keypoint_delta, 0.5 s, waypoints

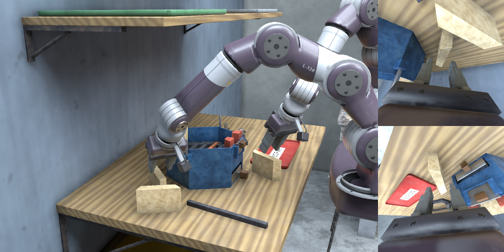R 249 408 1118, -29 87 40, -85 -4 -52, 40. L -83 413 986, -22 79 57, -93 1 -37, 40. Base. Camera 513, 0 29 96, 100 1 0

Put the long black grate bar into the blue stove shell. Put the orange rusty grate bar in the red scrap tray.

R445422527522528438509512477 L577474460504522460493515481
